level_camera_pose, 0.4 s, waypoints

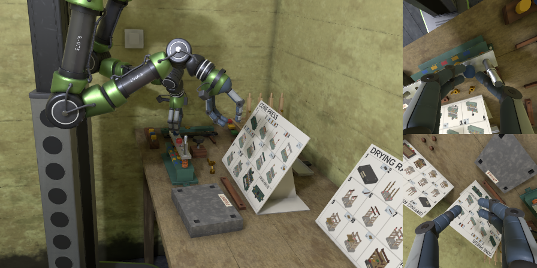R 100 366 1090, 42 91 3, -82 37 44, 29, tips 0 -24 146, 12 23 146, -12 23 146. L -76 554 1500, -1 100 -4, 27 4 96, 18, tips 0 19 145, 12 -16 147, -12 -17 147. Base. Camera 700, 2 36 93, 100 -5 0
R525592523542591503418537544029t500500500i500500500m500500500 L481638625499600496527504596018t500500500i500500500m500500500 B500500500

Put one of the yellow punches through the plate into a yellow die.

R525592523542591503418537544030t500501500i500499500m500499499 L495628632499600498557502582025t500503501i500495500m500496500
